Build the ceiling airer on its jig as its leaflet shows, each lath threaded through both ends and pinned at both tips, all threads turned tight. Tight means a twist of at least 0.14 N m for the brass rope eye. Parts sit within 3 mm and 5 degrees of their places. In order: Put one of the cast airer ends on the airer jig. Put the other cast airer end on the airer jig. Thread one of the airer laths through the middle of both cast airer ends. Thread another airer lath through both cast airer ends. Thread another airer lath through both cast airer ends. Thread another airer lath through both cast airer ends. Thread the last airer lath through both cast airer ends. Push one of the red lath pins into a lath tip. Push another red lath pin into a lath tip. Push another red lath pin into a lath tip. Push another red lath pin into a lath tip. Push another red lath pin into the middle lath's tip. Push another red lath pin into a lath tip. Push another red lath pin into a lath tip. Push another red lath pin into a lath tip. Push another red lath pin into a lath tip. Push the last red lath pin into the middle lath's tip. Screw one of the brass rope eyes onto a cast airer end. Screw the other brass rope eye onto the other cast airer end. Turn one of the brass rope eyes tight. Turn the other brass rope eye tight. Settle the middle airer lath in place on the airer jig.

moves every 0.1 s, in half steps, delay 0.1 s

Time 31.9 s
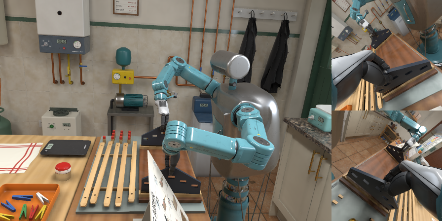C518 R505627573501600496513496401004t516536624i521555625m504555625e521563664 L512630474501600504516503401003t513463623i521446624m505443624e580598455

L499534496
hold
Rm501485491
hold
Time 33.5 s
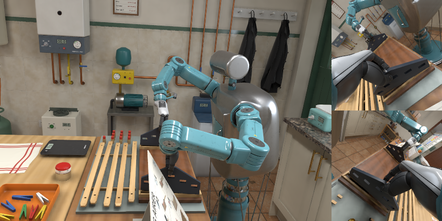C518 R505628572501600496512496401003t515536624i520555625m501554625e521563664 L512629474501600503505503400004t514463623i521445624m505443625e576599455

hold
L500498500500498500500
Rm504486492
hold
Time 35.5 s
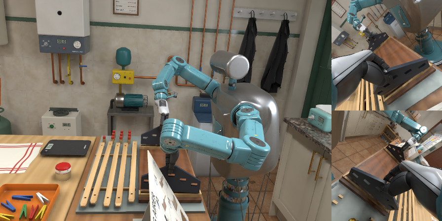C518 R505626573501600496512496401004t515536624i520555625m502554625e521563664 L512628474501600504506503400004t513463623i521445624m505443625e577598455

R501496502
hold
R500496500t502536481i499477487m497486492
hold
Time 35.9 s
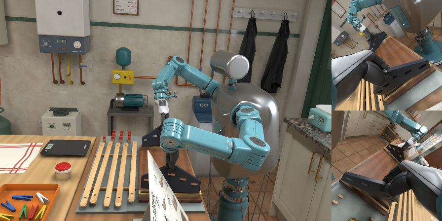C518 R505626573501600496512496401003t511535624i520552624m509555625e521562665 L512628474501600504506503400004t513463623i521445624m505443625e577598455

Rt508537481i499480489m497484491
hold
hold
Rt511537481 L500496500500498500500
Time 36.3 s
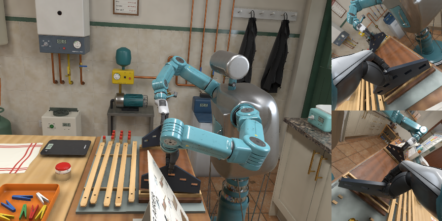C518 R505626573501600496512496401003t509535624i521550624m508556625e521563664 L512628473501600504506503400004t513463623i521445624m505443625e577598455

L500498500502496499500
Rt513537481i499483491m496483491 L500500500502492499500
L500500500503490498500
Rt515538481m497482490 L502500499503490498500
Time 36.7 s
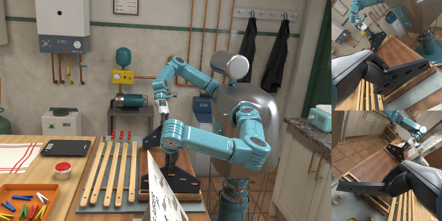C518 R505626573501600496512496401003t508535624i520550624m507556626e521563664 L512628473502600505511504401004t513463623i521445624m505443625e577598455

L502502499503490498500
L502500499502490499500
Rt513538480i499479489m502485492 L500498500
hold
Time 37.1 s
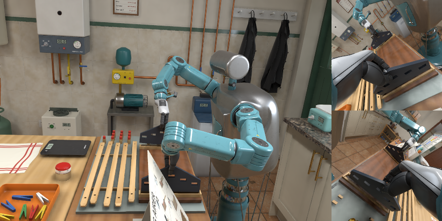C518 R505626573501600496512496401004t514535624i520554625m503552624e521563664 L512629473503600507518506402004t513463623i521445624m505443625e579598455

Ri499477488m503489494 L501498502
hold
Rt505539480i498476487m502491495
Rm499490494
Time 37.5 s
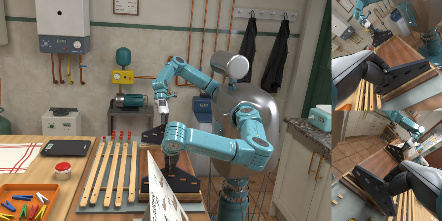C518 R505626573501600496512496401003t519535624i521554625m506551624e521563664 L512629473503600507518506402004t513463623i521445624m505443625e579598455

hold
hold
Rt503534483i498479489m502492495
Rt502531486i498481490m502493496
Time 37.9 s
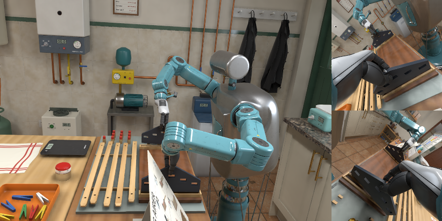C518 R505626573501600496512496401003t518535624i522554625m503551624e521563664 L512629473503600507518506402004t513463623i521445624m505443625e579598455

Rt502529487i498482491
Rt501527489i500483492m500494497
Rt501526489
Ri495486494
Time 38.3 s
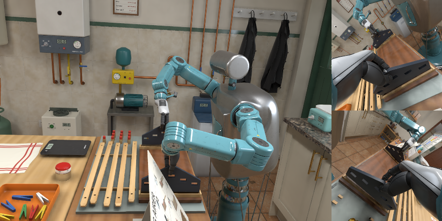C518 R505626573501600496512496401004t517534625i526553625m504554625e521563664 L512629473503600507518506402004t513463623i521445624m505443625e579598455

Rt502526490m501491495
Rt502525490
hold
hold
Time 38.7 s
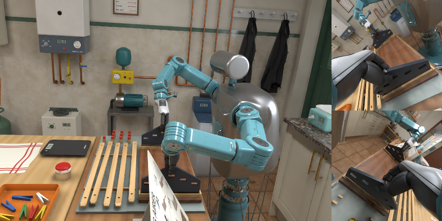C518 R505626573501600496512496401004t517534625i523554625m504554625e521563664 L512629473503600507518506402004t513463623i521445624m505443625e579598455

hold
L500498500503498500500
L500500500
hold
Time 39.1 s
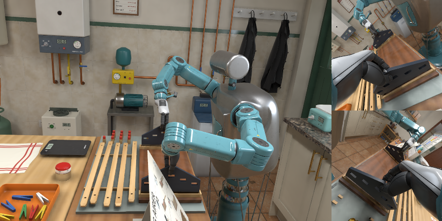C518 R505626573501600496512496401004t517535625i523554625m504554625e521563664 L512629473502600508518507402004t513463623i521445624m505443625e579598455

L500500500500498500500
L500502500
L503504500
L503504500
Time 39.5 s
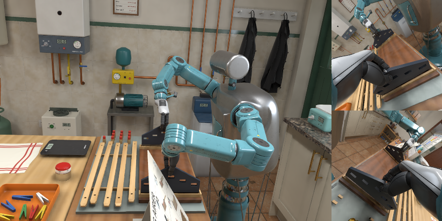C518 R505626573501600496512496401004t517535625i523554625m504554625e521563664 L512630473502600508519507402004t513463623i521445624m505443625e580598455

L501504502
L500506500
L500508500
L502508499
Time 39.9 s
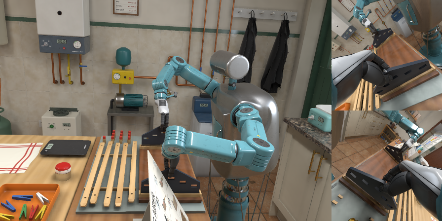C518 R505626573501600496512496401004t517535625i523554625m504554625e521563664 L512632473502600508519507402004t513463623i521445624m505443625e580599454

L501508502
L501504502
L500502500
hold
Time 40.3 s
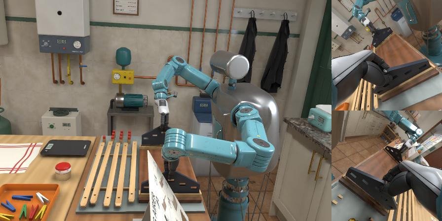C518 R505626573501600496512496401004t517535625i523554625m504554625e521563664 L512634473502600508519507402004t513463623i521445624m505443625e581599454

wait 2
Lt507465482m500515492
hold
R502500499498500501500
R502500499497502502500
R502500499
